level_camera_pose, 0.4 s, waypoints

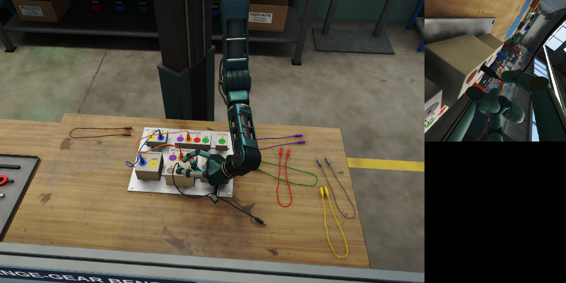R -90 909 639, -90 29 31, -28 -96 8, 30, tips 0 30 106, 17 10 153, -18 10 152. Base. Camera 1866, 0 77 63, 100 0 0
R478727410410529531472404508030t500500500i500500500m500500500 B500500500

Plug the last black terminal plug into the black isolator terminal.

R495719400421555529447416513030i499500499
